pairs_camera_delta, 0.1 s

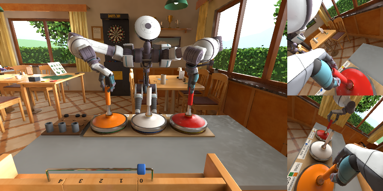R -241 -44 904, -1 96 29, 92 12 -36, 29, tips 21 33 153, 30 85 155, 6 81 154. L 320 -38 910, -1 95 30, -28 28 -92, 29, tips 22 -33 154, 30 -83 155, 6 -81 154. Base. Camera 505, 1 -96 -29

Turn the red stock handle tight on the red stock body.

R: position x=-1 y=+0 z=+1 rotation rx=-0.1 ry=-0.2 rz=+0.0 grip=+5 thumb thumb_x=+1 thumb_y=-2 thumb_z=-1 index index_x=+0 index_y=+2 index_z=+0 middle middle_x=+0 middle_y=+3 middle_z=+0 | L: position x=+0 y=+0 z=+0 rotation rx=-0.1 ry=+0.0 rz=-0.4 grip=+7 thumb thumb_x=+0 thumb_y=+4 thumb_z=-1 index index_x=+0 index_y=-3 index_z=-1 middle middle_x=+0 middle_y=-4 middle_z=+0 | base forward=+0 left=+0 turn_left=+0.0
